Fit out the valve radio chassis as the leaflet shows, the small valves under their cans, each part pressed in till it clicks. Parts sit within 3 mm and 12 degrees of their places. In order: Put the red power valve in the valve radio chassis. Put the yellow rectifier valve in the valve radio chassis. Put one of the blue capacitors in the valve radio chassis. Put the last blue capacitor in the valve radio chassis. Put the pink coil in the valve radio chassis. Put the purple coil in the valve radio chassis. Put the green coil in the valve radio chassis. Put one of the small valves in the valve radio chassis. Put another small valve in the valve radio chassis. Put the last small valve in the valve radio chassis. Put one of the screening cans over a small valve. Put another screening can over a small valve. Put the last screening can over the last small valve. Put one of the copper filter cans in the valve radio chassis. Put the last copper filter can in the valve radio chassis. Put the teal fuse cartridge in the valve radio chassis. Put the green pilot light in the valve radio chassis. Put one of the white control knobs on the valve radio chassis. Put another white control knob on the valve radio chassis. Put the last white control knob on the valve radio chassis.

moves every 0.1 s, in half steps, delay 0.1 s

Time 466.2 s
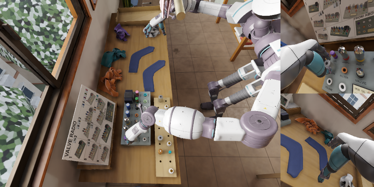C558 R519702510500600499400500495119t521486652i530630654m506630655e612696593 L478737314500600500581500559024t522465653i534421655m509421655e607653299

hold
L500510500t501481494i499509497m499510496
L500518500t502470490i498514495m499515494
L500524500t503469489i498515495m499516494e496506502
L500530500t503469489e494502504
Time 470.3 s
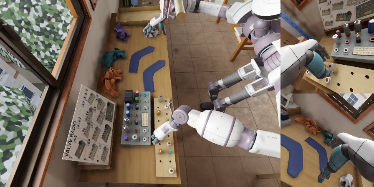C558 R519702510500600499400500495119t521486652i530630654m506630655e612696593 L519737315500600500580500560041t521473653i534412654m509411655e641656279

L498538498t500492500i500508500m500508500
L498522500t500489500i500510500m500510500
Lt500490500i500506500m500505500
Lt500502500i500499500
Lt501498499i499501499m500502499
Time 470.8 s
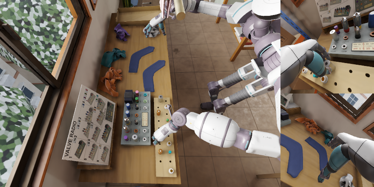C558 R519702510500600499400500495119t521486652i530630654m506630655e612696593 L519745315500600500580500560025t521465653i534420655m509419655e639656280

Lt501494498i499504499m500504498
Lt501491498i499505499m500504498
Lt501493498i499503499
Lt500493498i499504499m500504499
L502496500t500492498
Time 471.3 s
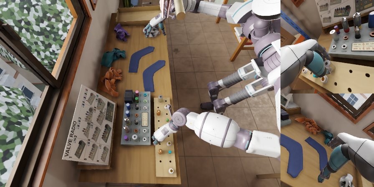C558 R519702510500600499400500495119t521486652i530630654m506630655e612696593 L519745315500600500580500560024t521465653i534420654m509420654e639656280

L502480500
L498460502
L492436507i500505499
L483418513m500505498
L460412529500494500500t500491498e459460521
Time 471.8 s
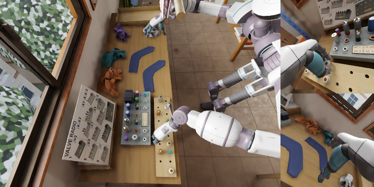C558 R519702510500600499400500495119t521486652i530630654m506630655e612696593 L518737315500600500580500560024t521465653i534420654m509420655e640655280

L433418547500490500500t501490498i499505499
L412430563498484498500m500505498
L403446570498480498500
L399456572498478500500e384464579
L403464570500480500500e390468585
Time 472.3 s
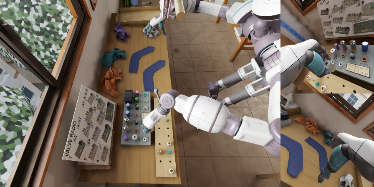C558 R519702510500600499400500495119t521486652i530630654m506630655e611696593 L501718328500600500573500568023t521465653i534421655m509420654e621645290

L416474562500482500500e404476581
L430488551498486502500e427488568
L450504534498492502500
L469518520
L486516507
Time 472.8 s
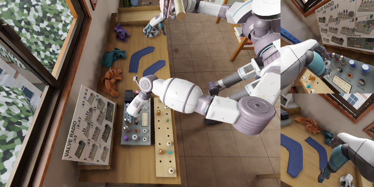C558 R519702511500600499400500495119t521486652i530630654m506630655e612696593 L481712342500600500563500578023t521465653i534421655m509420654e599640309

hold
hold
hold
L500514500500500504500
L498528500500500506500
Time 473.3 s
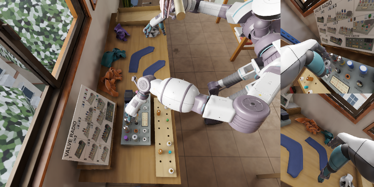C558 R519702510500600499400500495119t521486652i530630654m506630655e612696593 L479715343500600500563500578023t521465653i534421655m509420654e597641311

L498534500
L498530500500500504500
L500538500e496512500
L502548500e496516500
L500550500e494516502
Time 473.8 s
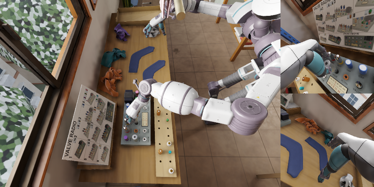C558 R519702510500600499400500495119t521486652i530630654m506630655e612696593 L478723343497600500563502578023t521465653i534421655m509420654e597645310

L500550500
L498538500
L500532500t499490498
L500524500
L500520500
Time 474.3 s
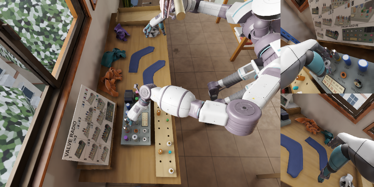C558 R519702510500600499400500495119t521486652i530630654m506630655e612696593 L478734343497600500563502578023t521465653i534421655m509420654e595650310

hold
hold
L500500500
hold
Lt501487497i499507498m500507498
L500508500t503477493i498512496m500512496
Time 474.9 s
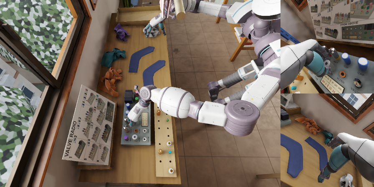C558 R519702510500600499400500495119t521486652i530630654m506630655e612696593 L478737343496600500563502578023t520465653i534421655m509420654e595651310

L500518500t503470489i498515495m499515494
L500524500
L500530500t503470489i497515495m499516494
L500530498t504471490i497515495
Le498502502
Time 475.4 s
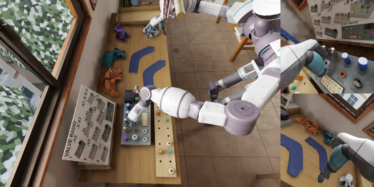C558 R520702511500600499400500495119t521486652i530630654m506630655e612696593 L478738343496600500563503578020t520462652i535422654m508420654e595652310

L500518498
L500508500t504473491i497514496m500515494
L498502500t504477493i497512497m500513495
L498496500t503480494i498510497m500512496
L500496500t503482495i498509497m500511496
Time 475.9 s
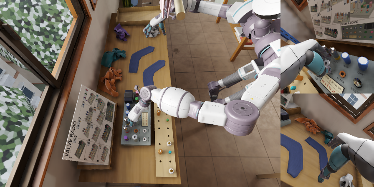C558 R519702510500600499400500495119t521486652i530630654m506630655e612696593 L478738343496600500563502578021t520463652i534422654m508420654e595651311

L500496500t503484496i499508498m501509497
Lt502486496i498506498m501508497
Lt502487497
Lt501490498i499504499m500506498
L500500500t500497499i500502499m500502499
L500502500t500500499i501500500m499500500
Lt500501500i500499500m500499500
Lm500499500
Lt500501500i499499500m500499500
L500498502t500502500i500497500m500497500
L502482504t501507500i500491500m500493500
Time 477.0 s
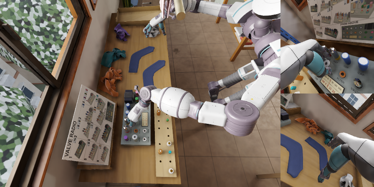C558 R519702510500600499400500495119t521486652i530630654m506630655e612696593 L478738343496600500563502578026t520466653i535420655m508418655e595652310

Re500500502 L509462507i499490500m501492500e506478498
L524452520t501503500i499494500m501494499
L539454539i499499500m501500500
L557466560500502498500t500501500i500501500m500501500
L572484575500504496500i501500500m500501500e512480493
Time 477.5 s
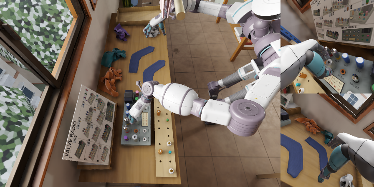C558 R519702510500600499400500495119t521486652i530630654m506630655e612696593 L483729348496600500563502578040t521472653i534411655m509410654e597647309

L579498584500504496500i500499500e504484500
L583506588500504496500e498490504
L585512588500504496500e495490508
L585512586500504496500
L581514584
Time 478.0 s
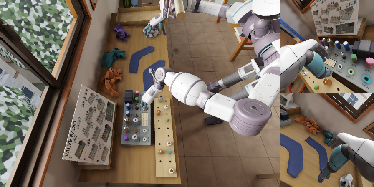C558 R519702510500600499400500495119t521486652i530630654m506630655e612696593 L503728369497600500565502576041t521473653i534411655m509411654e599643308

L576516580502502496500e481500519
L565524569502502494500e480498522
L552528554500502496500
L535532537
L520530521
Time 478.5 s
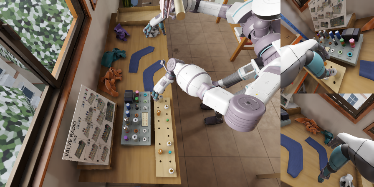C558 R519702510500600499400500495119t521486652i530630654m506630655e612696593 L521732388499600500567501574041t521473653i534411655m509411654e594643313

L507520508
L502508502
hold
hold
L500518500
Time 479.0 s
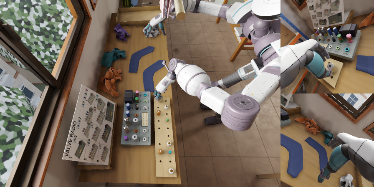C558 R519702510500600499400500495119t521486652i530630654m506630655e612696593 L524736390499600500567500574041t521473653i534411655m509411654e593645314

L502534500t501499500i500502500m500501500
L502544500t501496500i500505500m500505500e492516505
L500536500t501492500i500509500m500508500
L500522500500500500500t500490500i500511500m500511500
Lt500490500i500505500m500506500
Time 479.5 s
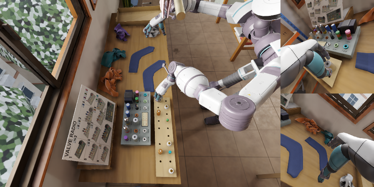C558 R519702510500600499400500495119t521486652i530630654m506630655e612696593 L524744390500600500567500574033t522469653i534415655m509415654e591649315

Lt500502500i500501500m500501500
Lt500498499i499502499m500501499
Lt501494498i499505498m500503498
Lt501491498
Lt501490498i500505499m500504499
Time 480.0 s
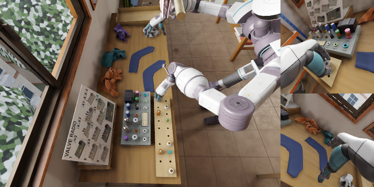C558 R519702510500600499400500495119t521486652i530630654m506630655e612696593 L524745390500600500567500574026t522466653i533420654m509420654e591649315

Li500505499
L500496500
L500480500
L498460500m499504498
L492436497e512464495
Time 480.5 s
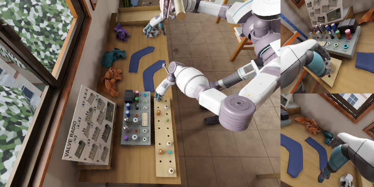C558 R519702510500600499400500495119t521486652i530630654m506630655e612696593 L524742390500600500567500574025t522466653i534420655m509420654e591649315

L481420491
L454412481
L428418471e508464501
L405430461e501472508
L394446456500502500500e495486510
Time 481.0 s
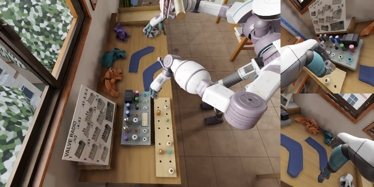C558 R519702510500600499400500495119t521486652i530630654m506630655e612696593 L513722386500600500567500574024t522466653i534420655m508421654e594640314

L390456454t501489498i499507499m500504499e487494517
L390462456e482496523
L403474459i499507498e480498526
L419490466m500505499e480504524
L444506476
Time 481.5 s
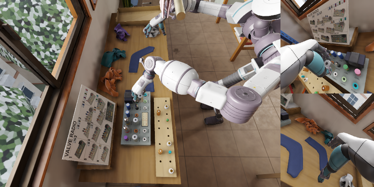C558 R519702510500600499400500495119t521486652i530630654m506630655e612696593 L486712374501600500568499574024t522465653i534421655m509421654e591637319

L467518486
L485518493
hold
L500500500
hold
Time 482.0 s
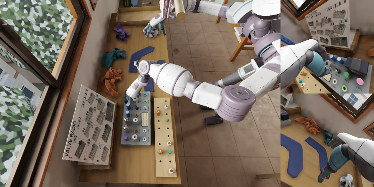C558 R519702510500600499400500495119t521486652i530630654m506630655e612696593 L479715372500600500568500574024t522466653i534421655m509421654e588640322

L500504500
L498514500
L498526500502500498500
L498532500
L500532498
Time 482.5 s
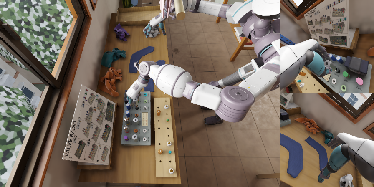C558 R519702510500600499400500495119t521486652i530630654m506630655e612696593 L479718372501600501568499574024t522466653i534421655m509421654e587641322

L500538498e496510502
L500546500
L500550502
L500550500
L500542498
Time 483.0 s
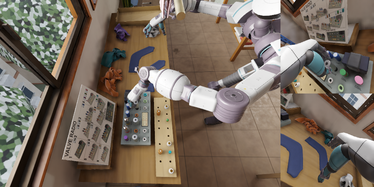C558 R519702510500600499400500495119t521486652i530630654m506630655e612696593 L479729372501600501568499574024t522466653i534421655m509421654e586646322

L500532498
L500524500
L500518500e498502502
L500510500
hold
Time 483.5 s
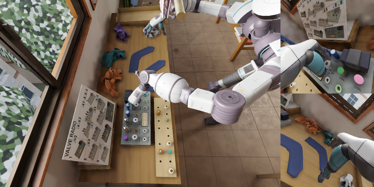C558 R519702510500600499400500495119t521486652i530630654m506630655e612696593 L479737371501600501568499574024t522466653i534421655m509421654e585650323

hold
hold
L500510500t502480494i498510497m500508497
L500520500t503470489i497516495m500513494
L500526500t504469489m499514494
L500530500t504469489i497518495
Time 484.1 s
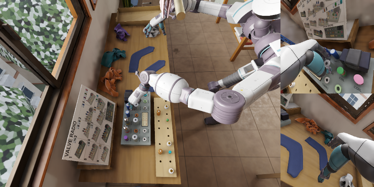C558 R519702510500600499400500495119t521486652i530630654m506630655e612696593 L479737372500600501568499574022t522464653i534421654m509421654e585650323

L500532500t503469489m499515494
L500528500
L502520500
L502510500t503472491i498516495m500513495
L500504500t503477493i498514496m500511496
L500498500t502481495i499512497m500509497
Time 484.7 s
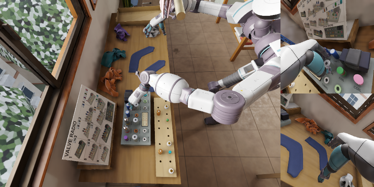C558 R519702510500600499400500495119t521486652i530630654m506630655e612696593 L479738372500600501568500574022t521464653i534421655m509422654e585651323

Lt502484496i498510497m500508498
L500498500t501488497i499508498m500506498
Lt501492498i499506498m500504498
Lt501492498i499505498m500504498
Lt501494499i499504499m500503499
L500500502t500498500i500502500m500501500
L500502502t499500500i500500501m500500501
Lt500501500m500499500
L500504500i500499500
L500504500m500499499
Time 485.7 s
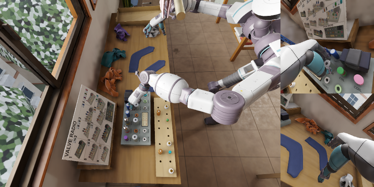C558 R519702510500600499400500495119t521486652i530630654m506630655e612696593 L479737371501600501567499574026t521467653i534419656m509420655e585651323

L502500500t500503500i500497499m500497500e502490500
L504480500t500507500i499491499m500492500
L512460499t500506500i499491499m500492500
L534452493500502500500t500502500i499496500m500496500
L559460486500506500500t500498500i500502500m500501500
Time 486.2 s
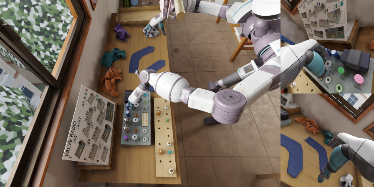C558 R519702510500600499400500495119t521486652i530630654m506630655e612696593 L480734371501600501568499574039t521472653i534412655m509413655e586648322

L585480478500508500500e555482438
L602500474500510500500e567490429
L610518476500512500500e571500428
L608528476500512498500e571508432
L591532481500510498500
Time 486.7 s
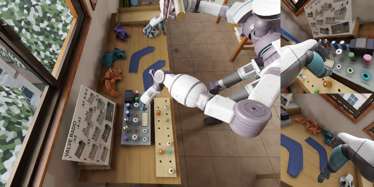C558 R519703510500600499400500495119t521486652i530630654m506630655e612696593 L502730366499600500573501568036t521471653i534414655m509414654e601645305

L571536485500506498500
L545538491
L526534494
L510522497
hold
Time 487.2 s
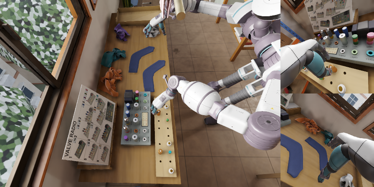C558 R519702510500600499400500495119t521486652i530630654m506630655e612696593 L519738363499600500576501565036t521471653i534414655m509414654e611649296

L500500500
hold
L500502500
L500518500e494500504
L500534502t500498500i500502500m500502500
L500540500t500495500i500506500m500505500
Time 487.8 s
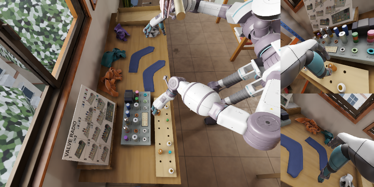C558 R519702510500600499400500495119t521486652i530630654m506630655e612696593 L519741363500600500576500565036t521471653i534414655m509414654e611650296

L500538500t500492500i500509500m500509500
L500522500t500489500i500511500m500510500
Lt500490500i500506500m500505500
L502500500t500500499i500501500m500501500
Lt501496498i499502499m500503498
